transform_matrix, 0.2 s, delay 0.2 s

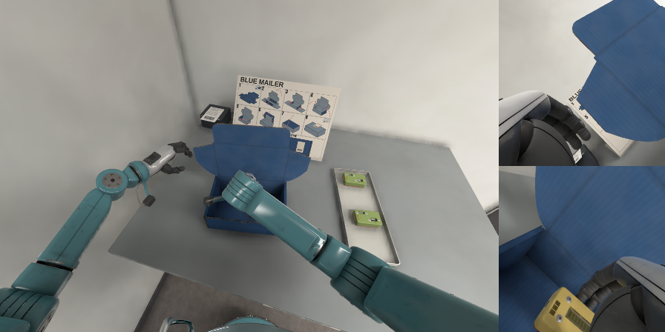R 475 11 92, 0 -4 -100, 99 -11 0, 45, tips 14 17 124, 21 76 125, 4 77 125. L 582 218 153, 53 -36 -77, -63 43 -64, 36, tips 15 -21 124, 21 -73 125, 4 -73 125. Base. Head 0 48. Camera 121 0 645, 67 0 -75, 0 -100 0
right matrix: 0.112 0.994 -0.002 0.475 0.993 -0.112 -0.038 0.011 -0.038 0.002 -0.999 0.092; gripper: 0.045; thumb: 0.014 0.017 0.124; index: 0.021 0.076 0.125; middle: 0.004 0.077 0.125
left matrix: -0.565 -0.634 0.528 0.582 -0.825 0.432 -0.364 0.218 0.004 -0.641 -0.767 0.153; gripper: 0.036; thumb: 0.015 -0.021 0.124; index: 0.021 -0.073 0.125; middle: 0.004 -0.073 0.125
base: 0.000 0.000 0.000
head: 0.002 0.841

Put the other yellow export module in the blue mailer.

right matrix: 0.121 0.993 -0.002 0.484 0.993 -0.121 0.002 0.053 0.001 -0.002 -1.000 0.035; gripper: 0.030; thumb: 0.015 0.037 0.120; index: 0.021 0.062 0.123; middle: 0.004 0.069 0.124
left matrix: -0.565 -0.634 0.527 0.582 -0.825 0.432 -0.365 0.218 0.004 -0.641 -0.767 0.153; gripper: 0.037; thumb: 0.015 -0.022 0.124; index: 0.021 -0.072 0.125; middle: 0.004 -0.072 0.126
